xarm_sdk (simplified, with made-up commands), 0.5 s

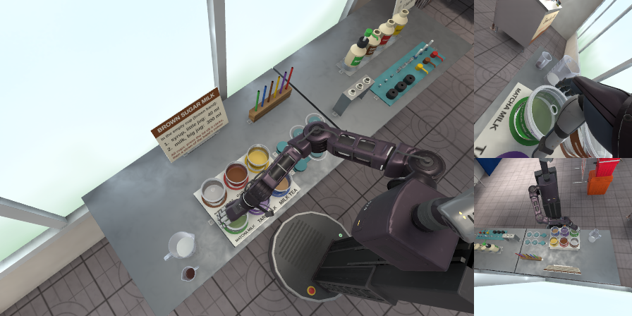R 452 196 152, 0 -1 -100, 43 90 -1, 81, tips 7 -23 97, 20 99 99, 3 100 102, -12 99 98, -24 96 80. Base. Camera 362 353 1186, 20 -32 -93, -82 -57 2
arm.set_servo_cartesian([451.9, 195.6, 152.4, -179.6, 0.0, 154.4])
arm.set_gripper_position(850)
arm.move_thumb(7.3, -22.9, 97.0)
arm.move_index(19.5, 98.7, 98.9)
arm.move_middle(3.3, 100.5, 102.3)
arm.move_ring(-12.0, 99.3, 97.9)
arm.move_little(-24.0, 96.0, 79.7)
base.move(0.0, 0.0, 0.0)

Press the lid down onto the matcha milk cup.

arm.set_servo_cartesian([452.7, 197.9, 159.2, -179.6, 0.0, 154.4])
arm.move_thumb(6.2, -25.4, 95.6)
arm.move_index(19.5, 99.7, 98.3)
arm.move_middle(3.2, 103.6, 102.4)
arm.move_ring(-12.1, 102.2, 96.9)
arm.move_little(-23.8, 95.7, 80.1)
base.move(0.0, -0.1, 0.0)
